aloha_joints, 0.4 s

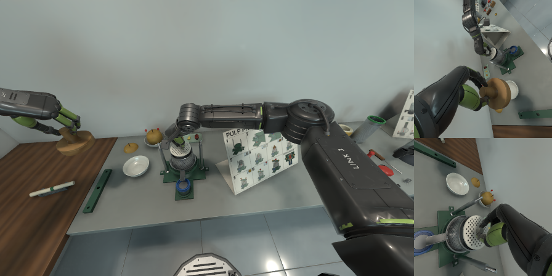R joints 94 12 -97 88 66 -57 31, 527 78 198, 13 -15 -98, 63 78 -3, 4, tips 15 33 125, 16 58 126, 7 45 62, -10 43 56, -22 41 51. L joints 95 80 -67 97 116 -82 -58, 443 376 370, 31 8 -95, -27 96 0, 21, tips 15 -29 124, 24 -64 125, 6 -65 125, -10 -43 56, -22 -42 51. Torso joints 451. Base. Camera 106 -4 626, 73 -6 -68, -8 -100 0
[1.657, 1.389, -1.164, 1.700, 2.017, -1.431, -1.011, 0.21, 0.015, -0.029, 0.124, 0.024, -0.064, 0.125, 0.006, -0.065, 0.125, -0.010, -0.043, 0.056, -0.022, -0.042, 0.051, 1.637, 0.204, -1.699, 1.542, 1.154, -0.995, 0.544, 0.04, 0.015, 0.033, 0.125, 0.016, 0.058, 0.126, 0.007, 0.045, 0.062, -0.010, 0.043, 0.056, -0.022, 0.041, 0.051, 0.451, 0.000, 0.000, 0.000]

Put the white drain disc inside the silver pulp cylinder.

[1.658, 1.389, -1.163, 1.700, 2.017, -1.432, -1.010, 0.06, 0.016, -0.046, 0.119, 0.022, -0.055, 0.122, 0.007, -0.057, 0.122, -0.010, -0.043, 0.056, -0.021, -0.042, 0.051, 1.602, 0.208, -1.714, 1.537, 1.121, -0.969, 0.543, 0.00, 0.017, 0.045, 0.121, 0.018, 0.046, 0.122, 0.007, 0.045, 0.062, -0.010, 0.044, 0.055, -0.021, 0.041, 0.051, 0.451, 0.000, 0.000, 0.000]
